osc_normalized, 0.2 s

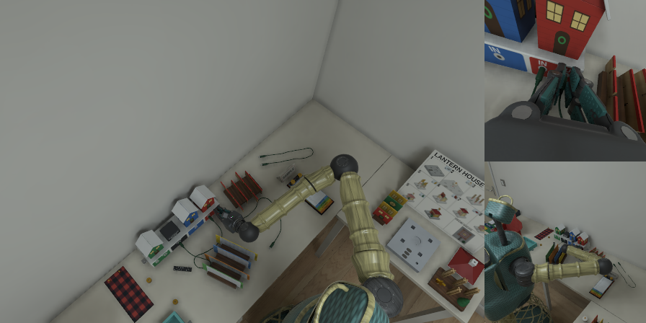R 729 26 54, 82 18 -55, 21 -98 0, 11. Camera 165 253 1568, 42 -27 -87, -53 -85 0

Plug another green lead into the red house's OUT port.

[0.045, 0.009, 0.000, 0.000, 0.000, 0.000, 0.90]
